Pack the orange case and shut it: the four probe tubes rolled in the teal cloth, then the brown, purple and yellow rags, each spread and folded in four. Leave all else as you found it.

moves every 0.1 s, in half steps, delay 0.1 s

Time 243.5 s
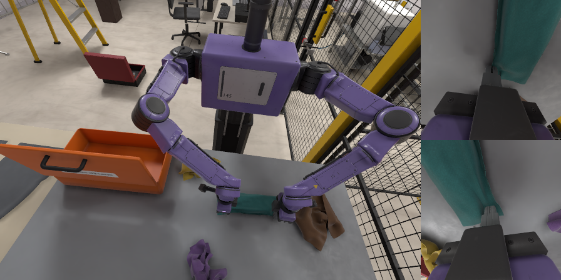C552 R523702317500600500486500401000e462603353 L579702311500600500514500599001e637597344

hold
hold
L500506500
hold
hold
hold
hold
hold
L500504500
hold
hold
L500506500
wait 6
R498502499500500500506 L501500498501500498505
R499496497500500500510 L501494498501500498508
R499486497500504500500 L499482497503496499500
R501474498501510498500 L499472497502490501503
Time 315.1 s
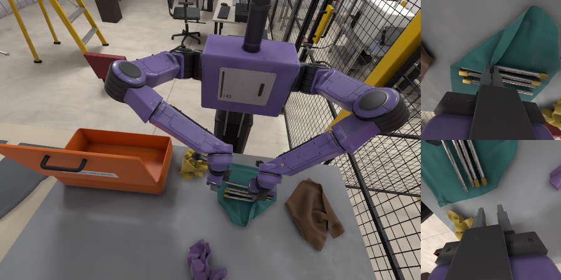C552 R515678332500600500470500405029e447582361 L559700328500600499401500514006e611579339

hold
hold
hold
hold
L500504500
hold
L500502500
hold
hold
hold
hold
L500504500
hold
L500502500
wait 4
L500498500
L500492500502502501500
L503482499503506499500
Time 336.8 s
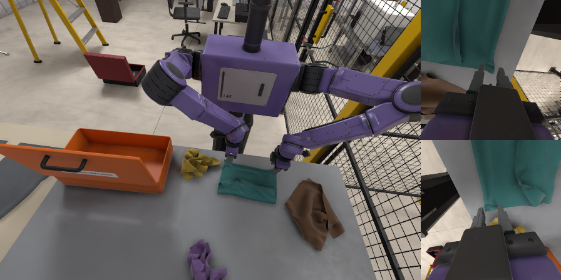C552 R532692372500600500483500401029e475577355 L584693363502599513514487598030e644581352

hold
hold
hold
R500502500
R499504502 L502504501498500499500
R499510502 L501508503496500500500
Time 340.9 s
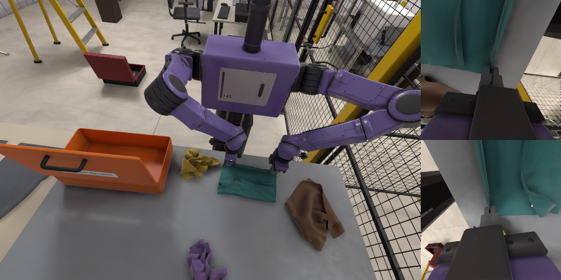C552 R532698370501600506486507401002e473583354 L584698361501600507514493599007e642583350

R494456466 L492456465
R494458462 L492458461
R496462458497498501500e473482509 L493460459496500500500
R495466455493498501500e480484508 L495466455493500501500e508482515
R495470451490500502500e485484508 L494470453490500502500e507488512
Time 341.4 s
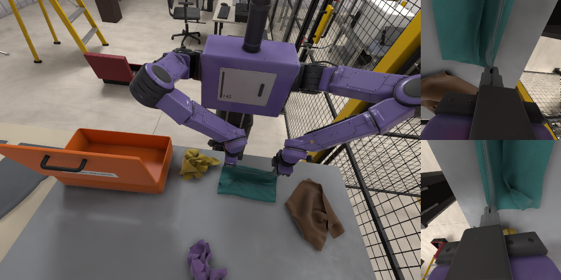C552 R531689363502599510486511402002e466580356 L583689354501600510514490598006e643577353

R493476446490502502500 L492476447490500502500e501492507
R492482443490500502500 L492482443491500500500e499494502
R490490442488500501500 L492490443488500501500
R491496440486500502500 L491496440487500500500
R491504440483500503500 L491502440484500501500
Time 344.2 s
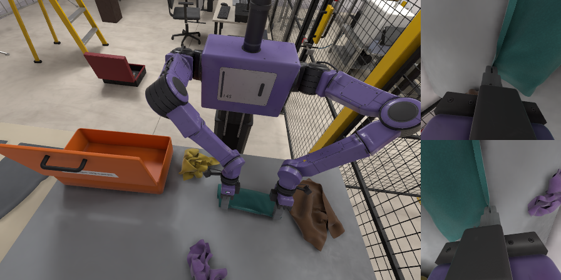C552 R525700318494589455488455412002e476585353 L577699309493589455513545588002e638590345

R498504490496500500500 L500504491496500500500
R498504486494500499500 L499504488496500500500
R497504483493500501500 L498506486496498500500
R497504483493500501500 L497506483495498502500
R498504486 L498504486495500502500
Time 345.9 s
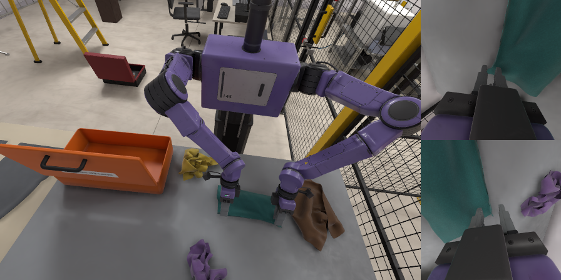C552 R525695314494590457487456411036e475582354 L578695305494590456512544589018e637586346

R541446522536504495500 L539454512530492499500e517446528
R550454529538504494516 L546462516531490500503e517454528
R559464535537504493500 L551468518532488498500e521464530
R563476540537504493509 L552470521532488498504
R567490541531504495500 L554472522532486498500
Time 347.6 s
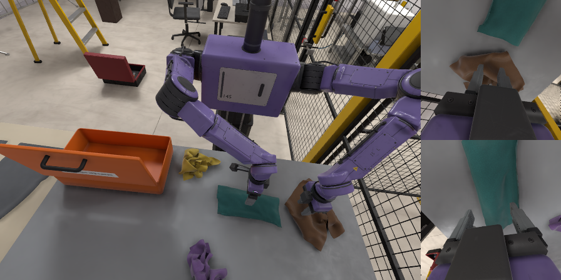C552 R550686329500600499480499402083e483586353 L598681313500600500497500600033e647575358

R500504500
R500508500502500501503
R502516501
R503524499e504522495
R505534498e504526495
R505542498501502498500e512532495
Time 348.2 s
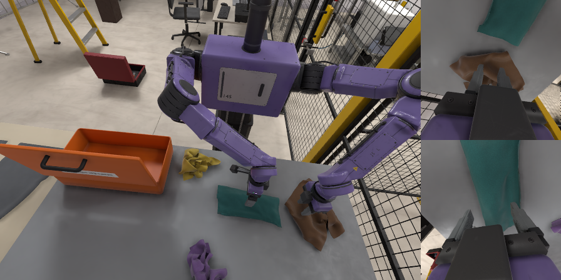C552 R550690329500600500480500402086e484589352 L598681313500600500497500600033e647575358

R504548500e513534495
R504548500e515534496
R502542501e508530497
R502534501
R500524500
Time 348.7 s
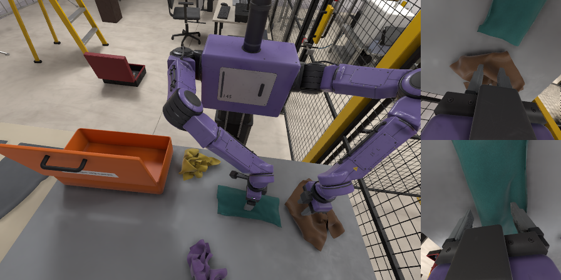C552 R551699329500600501479501402086e486595351 L598681313500600500497500600033e647575358

R500516500
hold
hold
hold
R500500500498500499493
R500500500497500501500
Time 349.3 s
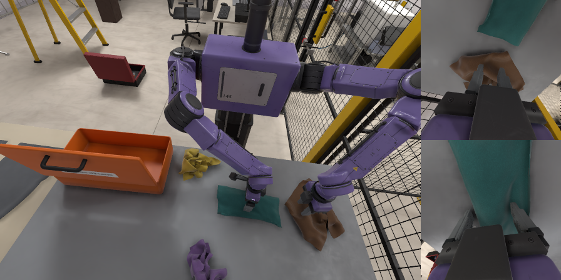C552 R551702329500600501479501402086e487598351 L598681313500600500497500600033e647575358

R500500500497500501493
hold
R500498500500500500493
hold
R498498499500500500493
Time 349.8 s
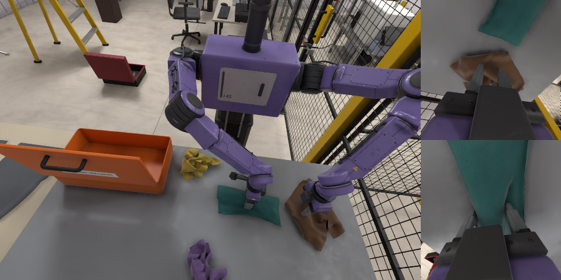C552 R551702329500600500479500402065e488597351 L598681313500600500497500600033e647575358

hold
R500500500500500500493
hold
R500500500500500500494
hold
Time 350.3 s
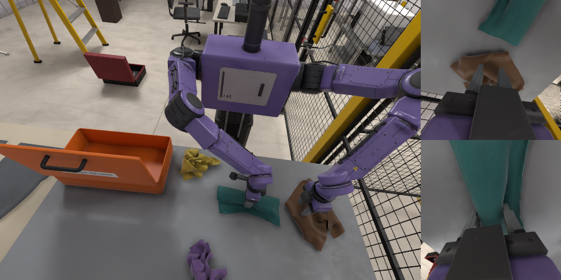C552 R551702329500600500479500402053e487597351 L598681313500600500497500600033e647575358

hold
R499500502500500500493
hold
R500500500500500500493
hold
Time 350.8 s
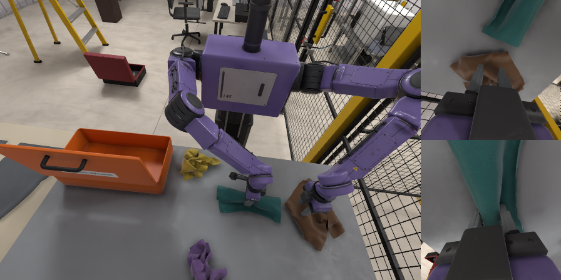C552 R551702329500600499479499402035e487597351 L598681313500600500497500600033e647575358

R500500500500500500494
hold
hold
R500502500500500500493
hold
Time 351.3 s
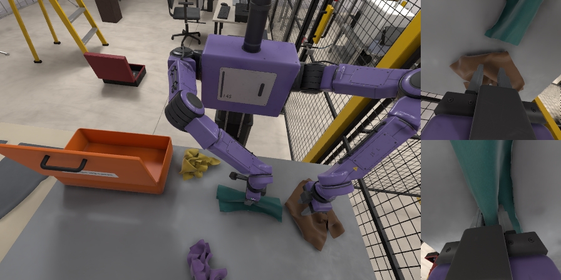C552 R551702329500600499479499402031e487597351 L598681313500600500497500600033e647575358

hold
hold
hold
hold
hold
hold
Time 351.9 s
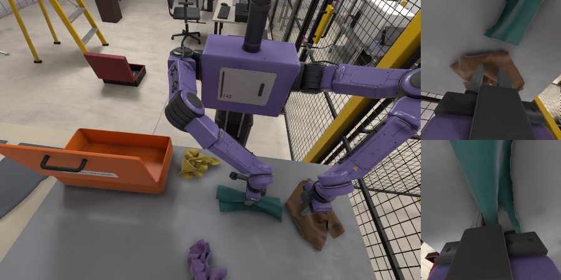C552 R551702329500600499479499402031e488597351 L598681313500600500497500600033e647575358

hold
hold
hold
R499500502
R499496502
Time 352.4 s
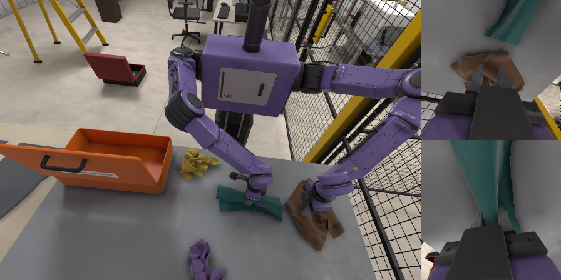C552 R551702329500600499479499402031e488597351 L598681313500600500497500600033e647575358

R500490500
R500484500
R499476502
R497472505502500501493
R497468507
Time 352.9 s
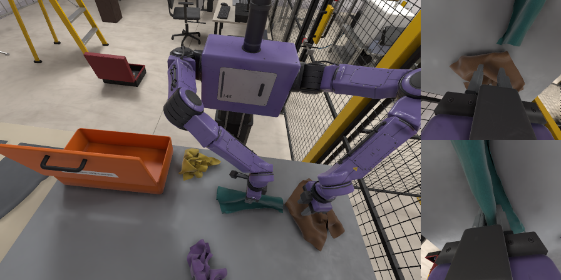C552 R551698329500600500479500402025e487595351 L598681313500600500497500600033e647575358

R497466510500500500493
R497466512
R497468516500500500494e486480502
R496470518e486482502
R496472518502500501497e485480504
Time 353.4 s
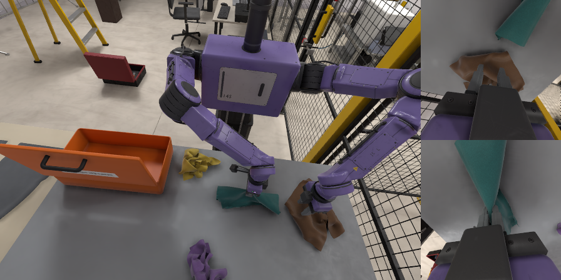C552 R550691331500600500479500402010e485589352 L598681313500600500497500600033e647575358

R496472518
R496472518500500500497
R497474516
R497478512
R498486508
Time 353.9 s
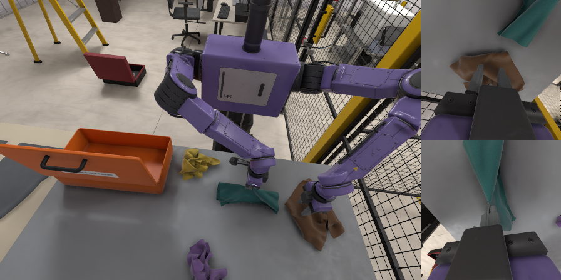C552 R550684336500600500479500402001e482583353 L598681313500600500497500600033e647575358

R498490504
R499496502502500501504
R499498502
hold
hold
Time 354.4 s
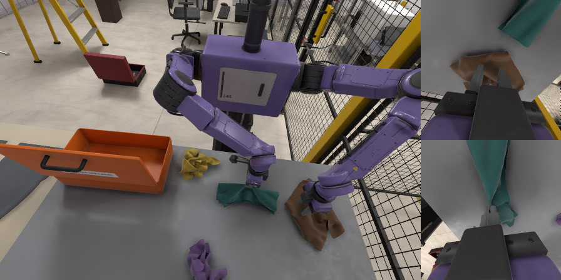C552 R549683336500600500479500402001e482582354 L598681313500600500497500600033e647575358

hold
hold
hold
hold
hold
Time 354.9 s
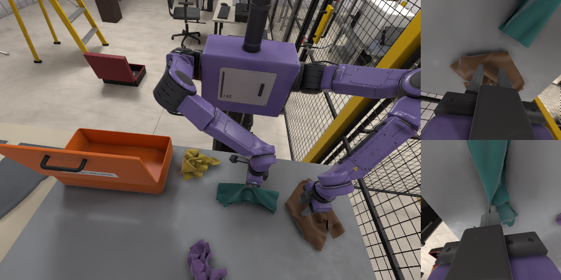C552 R549683336500600500479500402001e482582354 L598681313500600500497500600033e647575358

hold
hold
hold
hold
hold
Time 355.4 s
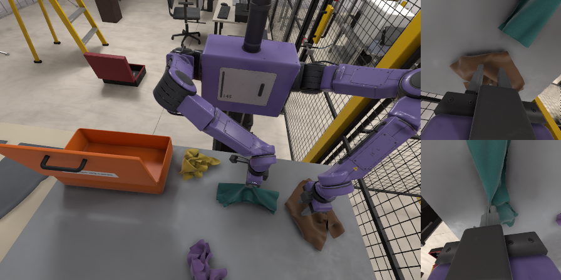C552 R549683336500600500479500402001e482582354 L598681313500600500497500600033e647575358

hold
hold
hold
hold
hold
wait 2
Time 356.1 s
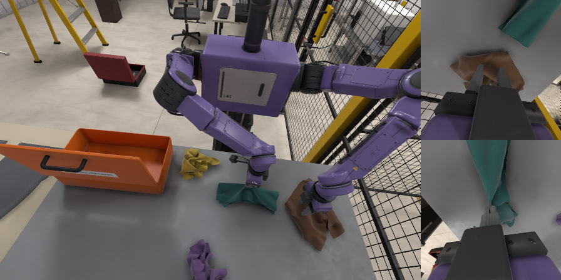C552 R549683336500600500479500402001e482582354 L598681313500600500497500600033e647575358

hold
L498502504500500500503
L497506507500502500514
L494516513500506500500
L489524519500510500518
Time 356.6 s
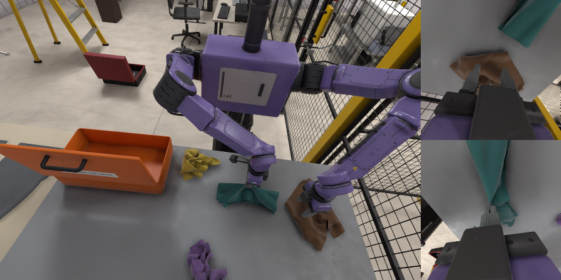C552 R549683336500600500479500402001e482582354 L598682313500600500498500600047e647575357

L483532525500516500500e496514489
L481538531500518500511e494518486
L481536531500518500500
L485532526500514500503
L489522519500510500500
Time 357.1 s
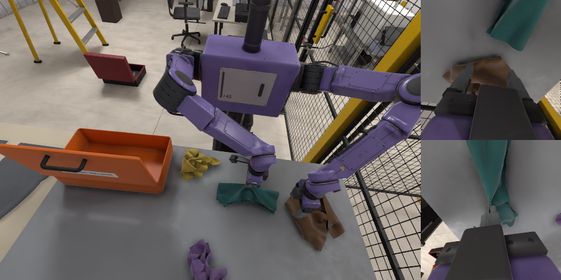C552 R549683336500600500479500402001e482582354 L594689319500600500510500600079e645578354

L494514513500506500500
hold
hold
L500500500
hold
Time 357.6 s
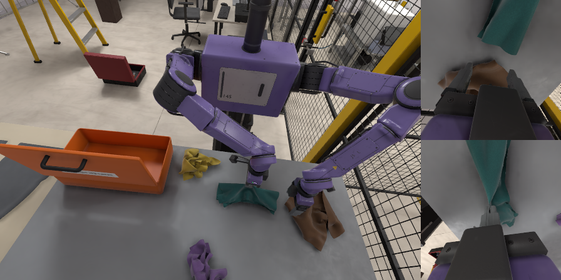C552 R549683336500600500479500402001e482582354 L593692321500600500513500599079e645579353

hold
hold
hold
hold
hold
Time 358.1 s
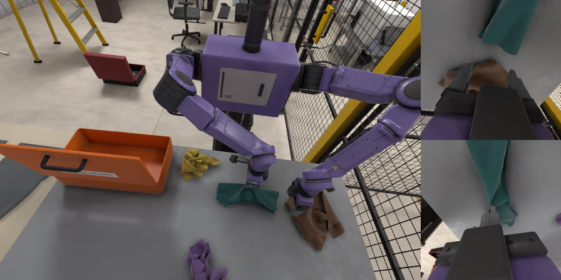C552 R549683336500600500479500402001e482582354 L593692321500600500513500599079e645579353

hold
hold
hold
hold
hold
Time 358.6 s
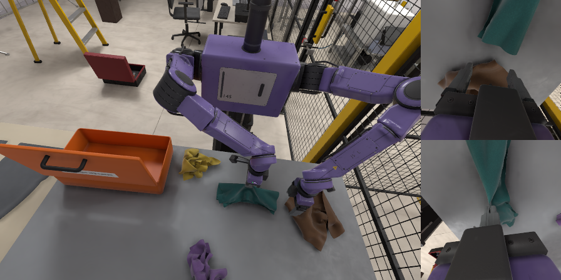C552 R549683336500600500479500402001e482582354 L593692321500600500513500599079e645579353

hold
hold
hold
hold
hold
hold
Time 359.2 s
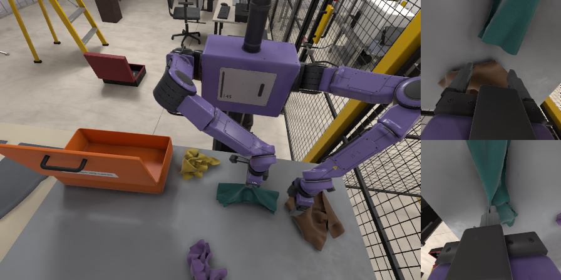C552 R549683336500600500479500402001e482582354 L593692321500600500513500599079e645579353

hold
hold
hold
hold
hold
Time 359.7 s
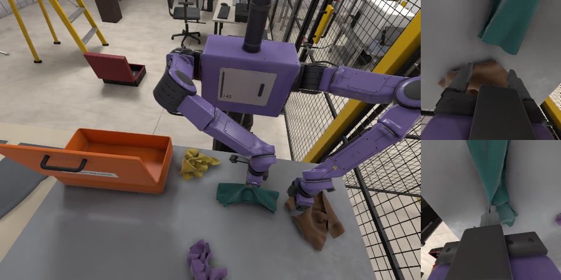C552 R549683336500600500479500402001e482582354 L593692321500600500513500599079e645579353

R500500496498500499500
R500502491496500500500
R499504484493500501500
R501506476490498502500
R500508464486498502500
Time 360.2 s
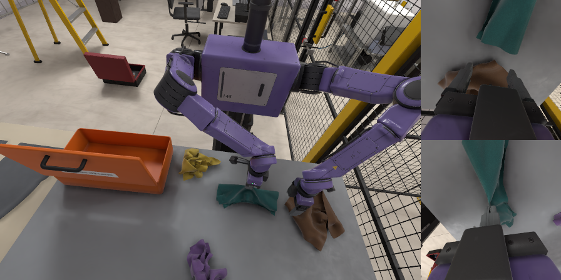C552 R549684334499600498479497402001e482582354 L593692321500600500513500599079e645579353

R499512457481498502500
R499518455478498500500e516506499
R499522455475498501500
R500528460474498503500
R500532462474500503500
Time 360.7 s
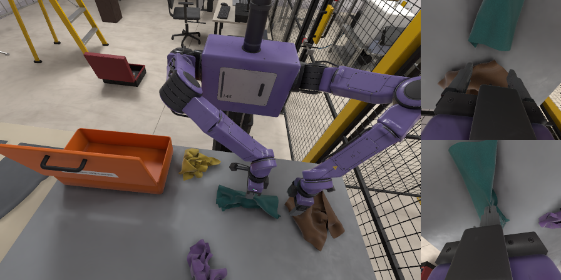C552 R549688324498598480481480404001e487583354 L593692321500600500513500599079e645579353

R499536466474500503500
R499538470474500503500e531520500
R499534479474500503500e523524498
R499528488479500503500e512524497
R497520492484500501500e508520497
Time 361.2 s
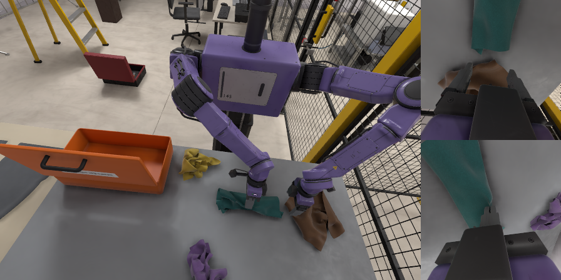C552 R549696318495593464482463409001e493586354 L593692321500600500513500599079e645579353

R499514497490500502500e502520496
hold
R500502500
R499500497498500499500
hold
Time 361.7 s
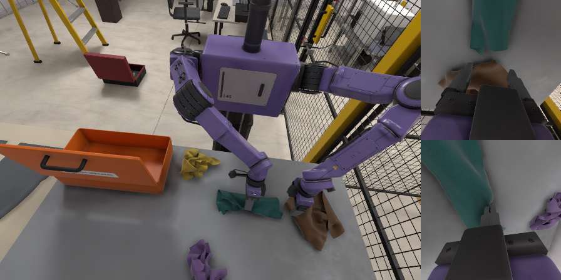C552 R549698317494591458482458411001e494589353 L593692321500600500513500599079e645579353

hold
hold
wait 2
R500500500500500500514
hold
hold
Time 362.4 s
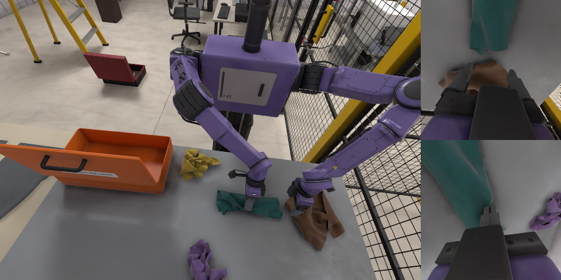C552 R549698317495590458482457411015e494589353 L593692321500600500513500599079e645579353

hold
hold
R499496502502500501500
R497492501504500500503e484502497
R495482502507500499503e473496496
R492474503510500498512e469492496
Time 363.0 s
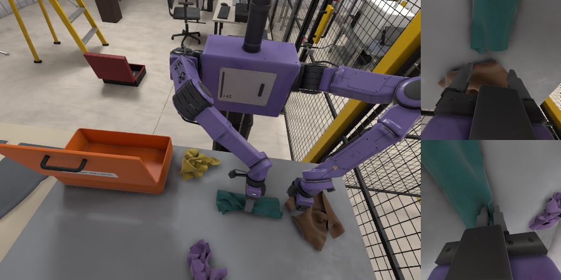C552 R549698317495591459482458411018e493589353 L593692321500600500513500599079e645579353

R489464508516498494500e457484497
R487458514522498491529e441482498
R491464522529496485500
R493474528529494481518
R496482531530492479500
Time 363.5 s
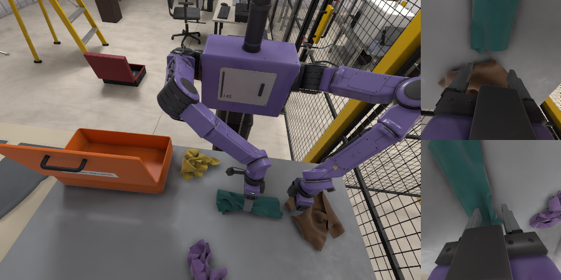C552 R547689320502596474482474405062e479586352 L593692321500600500513500599079e645579353

R496484531528492478511
R497486530527492482500
R497488525522494486503
R498492519516496490500
R499494511511498492500
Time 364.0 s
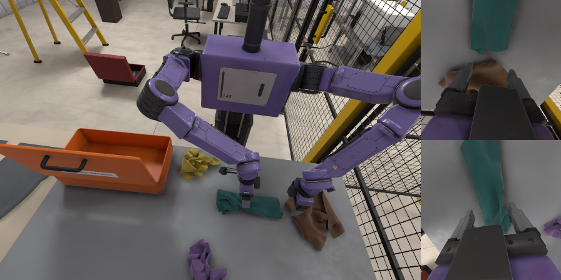C552 R546686326516598492485495401079e469589353 L593692321500600500513500599079e645579353

R499496506
hold
hold
hold
L495500502499500502500
L490500502500500504497
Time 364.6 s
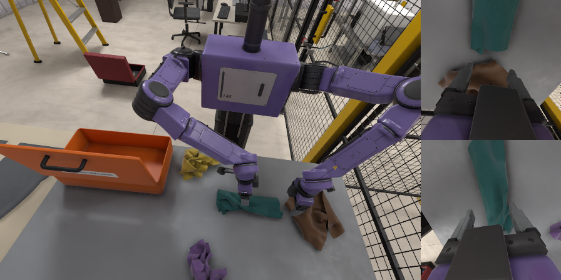C552 R546685328519598497486500401079e466590353 L593692321500600500513500599079e645579353

L479500503502500510500
L468500507502500514500
L455500509503500521497
L446500511502500528494
L441500511503502530500e522532506
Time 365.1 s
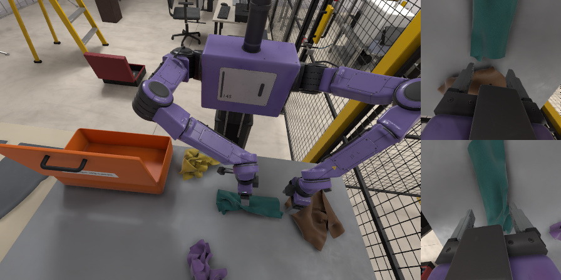C552 R546685328519598497486500401079e466590353 L587692322492600501513500599073e645580353

L439498511503502530500e520534505
L446500510503500526500
L456500508503500521497
L469500505503500517500
L480498504501500512500
